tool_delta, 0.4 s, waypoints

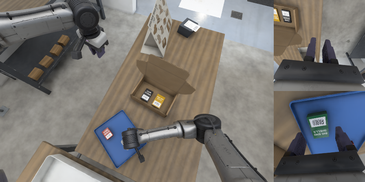R -27 752 10, 0 100 0, -76 0 -65, 74. L -164 424 354, -3 100 0, -85 -3 52, 20. Base. Head 3 68. Camera 1618, 0 93 38, 100 0 0

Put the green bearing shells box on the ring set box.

R501501545 L500500500 B500500500
